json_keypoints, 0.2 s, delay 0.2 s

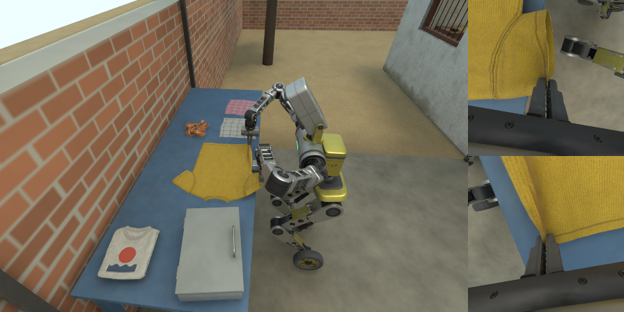R 382 -219 44, 0 0 -100, 100 0 0, 3. L 295 138 68, 0 0 -100, -100 0 0, 4. Base. Camera 327 1060 1013, 10 -76 -65, -99 -11 -1
{"right": {"points": [382.4, -218.6, 164.2, 370.5, -218.6, 44.3, 393.8, -218.7, 44.2]}, "left": {"points": [294.9, 137.8, 188.2, 282.8, 137.7, 68.2, 306.9, 137.6, 68.2]}, "base": [0.0, 0.0, 0.000]}

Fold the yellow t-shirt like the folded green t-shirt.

{"right": {"points": [395.9, -218.6, 180.4, 383.2, -218.6, 60.6, 403.2, -218.7, 60.2]}, "left": {"points": [325.8, 137.9, 227.8, 311.9, 137.7, 107.9, 337.5, 137.6, 107.7]}}
